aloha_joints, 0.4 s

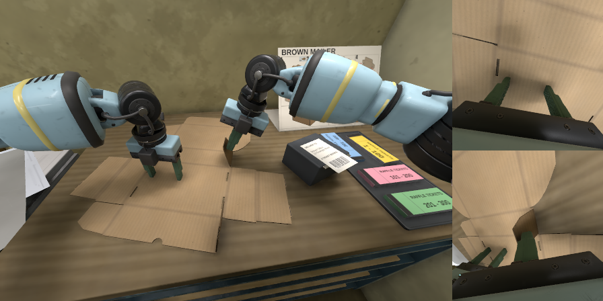R joints 133 19 -89 75 -75 78 -115, 605 -22 66, 4 33 -94, -15 -93 -34, 0. L joints 137 35 -99 97 -81 86 -128, 544 163 15, 1 0 -100, -16 -99 0, 70. Torso joints 284. Base. Head -1 40. Camera 235 -1 354, 77 -1 -64, -2 -100 0
[2.389, 0.607, -1.731, 1.695, -1.412, 1.505, -2.228, 0.64, 2.322, 0.327, -1.549, 1.312, -1.306, 1.363, -2.002, 0.00, 0.284, 0.000, 0.000, 0.000, -0.017, 0.695]

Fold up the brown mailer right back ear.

[2.375, 0.607, -1.740, 1.696, -1.422, 1.493, -2.227, 0.64, 2.264, 0.219, -1.570, 1.225, -1.351, 1.305, -1.995, 0.00, 0.283, 0.000, 0.000, 0.000, -0.018, 0.693]
